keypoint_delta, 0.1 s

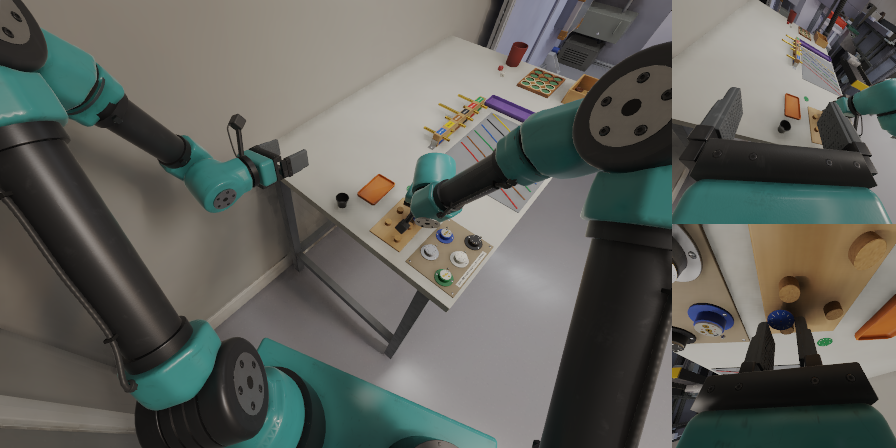R 232 656 506, 12 96 24, -86 -2 51, 28. L -111 485 546, 69 16 70, 72 -26 -65, 94. Camera 691, 0 81 58, 100 0 0

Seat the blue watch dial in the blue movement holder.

R506493490492497523490499499 L500500500
